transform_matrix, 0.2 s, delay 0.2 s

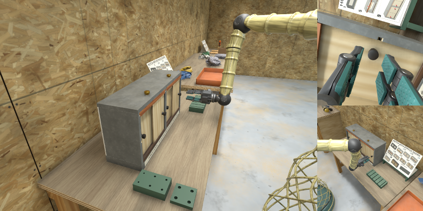R 683 -536 174, 98 -21 1, 1 0 -100, 32. Base. Camera 703 652 632, 15 -90 -42, -99 -16 -1
matrix: -0.213 0.005 0.977 0.683 -0.977 0.000 -0.213 -0.536 -0.001 -1.000 0.005 0.174; gripper: 0.032
base: 0.000 0.000 0.000

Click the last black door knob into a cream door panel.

matrix: -0.214 0.010 0.977 0.615 -0.977 -0.002 -0.213 -0.505 0.000 -1.000 0.011 0.198
base: 0.000 0.000 0.001
